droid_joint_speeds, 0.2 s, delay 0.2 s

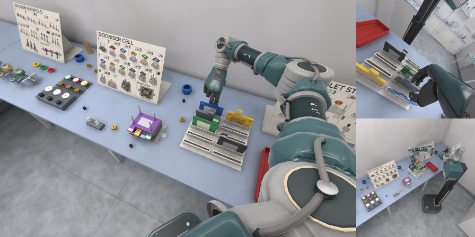R joints 67 57 -77 57 -71 101 49, 486 -411 163, 2 -4 -100, -64 77 -4, 23, tips 15 28 125, 24 65 126, 7 66 125, -10 40 66, -22 39 60. Torso joints 807. Base. Head -27 55. Camera 118 -39 718, 51 -26 -82, -45 -89 0

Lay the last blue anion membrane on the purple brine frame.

[0.01, -0.06, 0.01, -0.22, 0.02, 0.08, -0.10, 0.76, 0.000, 0.000, 0.000, 0.000, 0.000, 0.000, 0.000, 0.000, 0.000, 0.000, 0.000, 0.000, 0.000, 0.000, 0.000, 0.000, 0.000, 0.000, 0.00, 0.00, 0.00]
